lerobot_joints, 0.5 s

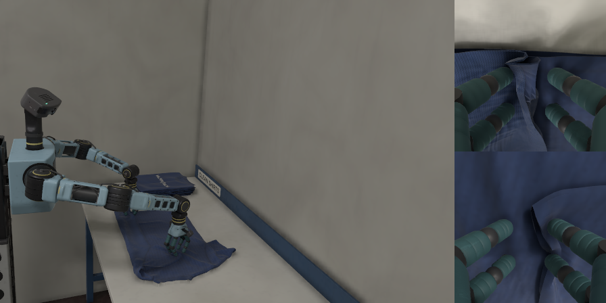R joints 83 22 -106 47 -83 72 3, 609 -215 828, 0 -1 -100, -92 -39 0, 29, tips 18 -22 131, 19 22 131, -19 22 131, -19 -22 131. L joints 71 50 -88 94 -103 78 44, 485 235 823, -1 0 -100, 100 -3 0, 28, tips 19 22 131, 19 -22 131, -19 -22 131, -19 22 130. Torso joints 693. Base. Camera 107 -1726 1750, 41 87 -27, 91 -40 9
{"right_j1.pos": 82.9, "right_j2.pos": 21.9, "right_j3.pos": -105.7, "right_j4.pos": 47.5, "right_j5.pos": -82.7, "right_j6.pos": 72.0, "right_j7.pos": 2.6, "right_grip.pos": 26, "right_thumb_x.pos": 18.2, "right_thumb_y.pos": -22.4, "right_thumb_z.pos": 131.3, "right_index_x.pos": 18.6, "right_index_y.pos": 22.4, "right_index_z.pos": 131.0, "right_middle_x.pos": -18.6, "right_middle_y.pos": 21.7, "right_middle_z.pos": 131.4, "right_ring_x.pos": -18.6, "right_ring_y.pos": -22.1, "right_ring_z.pos": 130.8, "left_j1.pos": 70.6, "left_j2.pos": 50.1, "left_j3.pos": -88.5, "left_j4.pos": 94.5, "left_j5.pos": -103.4, "left_j6.pos": 77.6, "left_j7.pos": 43.6, "left_grip.pos": 25, "left_thumb_x.pos": 18.5, "left_thumb_y.pos": 22.2, "left_thumb_z.pos": 130.6, "left_index_x.pos": 18.6, "left_index_y.pos": -22.3, "left_index_z.pos": 130.9, "left_middle_x.pos": -18.6, "left_middle_y.pos": -22.4, "left_middle_z.pos": 130.7, "left_ring_x.pos": -18.6, "left_ring_y.pos": 22.4, "left_ring_z.pos": 130.5, "t1.pos": 692.8, "forward.pos": 0.0, "left.pos": 0.0, "turn_left.pos": 0.0}

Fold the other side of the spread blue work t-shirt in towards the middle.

{"right_j1.pos": 83.0, "right_j2.pos": 19.2, "right_j3.pos": -105.0, "right_j4.pos": 42.4, "right_j5.pos": -82.0, "right_j6.pos": 73.3, "right_j7.pos": 0.1, "right_grip.pos": 26, "right_thumb_x.pos": 18.2, "right_thumb_y.pos": -22.3, "right_thumb_z.pos": 131.3, "right_index_x.pos": 18.6, "right_index_y.pos": 22.5, "right_index_z.pos": 130.9, "right_middle_x.pos": -18.6, "right_middle_y.pos": 21.9, "right_middle_z.pos": 131.4, "right_ring_x.pos": -18.6, "right_ring_y.pos": -22.5, "right_ring_z.pos": 130.8, "left_j1.pos": 71.0, "left_j2.pos": 47.6, "left_j3.pos": -88.2, "left_j4.pos": 90.2, "left_j5.pos": -103.2, "left_j6.pos": 77.8, "left_j7.pos": 41.8, "left_grip.pos": 25, "left_thumb_x.pos": 18.5, "left_thumb_y.pos": 22.2, "left_thumb_z.pos": 130.6, "left_index_x.pos": 18.6, "left_index_y.pos": -22.7, "left_index_z.pos": 130.8, "left_middle_x.pos": -18.6, "left_middle_y.pos": -22.5, "left_middle_z.pos": 130.7, "left_ring_x.pos": -18.6, "left_ring_y.pos": 22.8, "left_ring_z.pos": 130.6, "t1.pos": 692.8, "forward.pos": 0.1, "left.pos": 0.0, "turn_left.pos": 0.0}
